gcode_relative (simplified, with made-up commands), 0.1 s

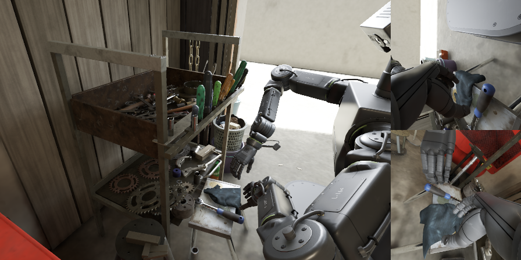R 383 11 348, 1 0 -100, 40 92 0, 48, tips 13 9 105, 18 69 106, 3 70 105, -10 70 102, -23 72 92. L 333 143 333, 57 1 -82, 16 98 12, 48, tips 13 -9 105, 18 -69 106, 3 -70 105, -10 -71 102, -23 -72 92. Camera 256 725 921, 39 -79 -48, -89 -46 4

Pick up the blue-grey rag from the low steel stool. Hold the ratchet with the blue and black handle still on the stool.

T1 G91 G1 X5.2 Y2.5 Z-6.4 A-0.1 B0.2 C1.3 S37.4
T1 M100 (thumb) 0.5 6.3 -1.0
T1 M100 (index) 0.0 -1.9 -0.5
T2 G91 G1 X1.0 Y0.8 Z-5.4 A0.1 B-0.2 C0.0 S40.5
T2 M100 (index) 0.0 1.3 0.0
T2 M100 (middle) 0.0 1.5 0.0
